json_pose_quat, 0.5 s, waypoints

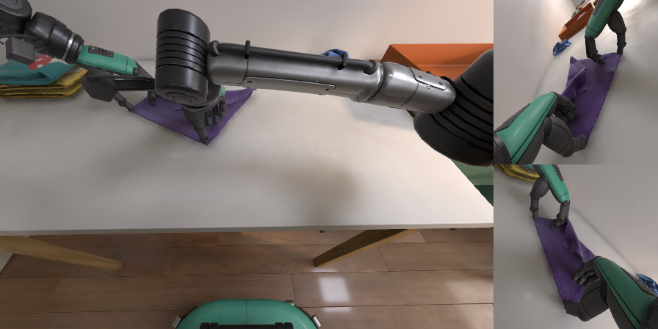R 542 94 818, 5 0 -100, 98 16 5, 38, tips 14 20 124, 21 73 126, 4 74 125, -13 73 122, -28 76 109. L 642 273 818, 2 -5 -100, -41 91 -6, 38, tips 15 -20 124, 21 -73 125, 4 -73 126, -13 -73 122, -28 -75 109. Base. Head 0 32. Camera 244 0 1087, 60 0 -80, 0 -100 0
{"right": {"position": [0.542, 0.094, 0.818], "rotation": [0.021, 0.646, 0.763, 0.016], "gripper": 0.038, "thumb": [0.014, 0.020, 0.124], "index": [0.021, 0.073, 0.126], "middle": [0.004, 0.074, 0.125], "ring": [-0.013, 0.073, 0.122], "little": [-0.028, 0.076, 0.109]}, "left": {"position": [0.642, 0.273, 0.818], "rotation": [0.005, -0.212, 0.977, -0.029], "gripper": 0.038, "thumb": [0.015, -0.020, 0.124], "index": [0.021, -0.073, 0.125], "middle": [0.004, -0.073, 0.126], "ring": [-0.013, -0.073, 0.122], "little": [-0.028, -0.075, 0.109]}, "base": [0.000, 0.000, 0.000], "head": [-0.001, 0.559]}

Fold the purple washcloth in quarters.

{"right": {"position": [0.542, 0.094, 0.813], "rotation": [0.022, 0.646, 0.763, 0.015], "gripper": 0.034, "thumb": [0.015, 0.022, 0.124], "index": [0.021, 0.068, 0.125], "middle": [0.004, 0.071, 0.125], "ring": [-0.013, 0.070, 0.122], "little": [-0.028, 0.074, 0.109]}, "left": {"position": [0.642, 0.273, 0.813], "gripper": 0.034, "thumb": [0.015, -0.023, 0.125], "index": [0.021, -0.070, 0.125], "middle": [0.004, -0.070, 0.126], "ring": [-0.013, -0.070, 0.122], "little": [-0.028, -0.072, 0.109]}}
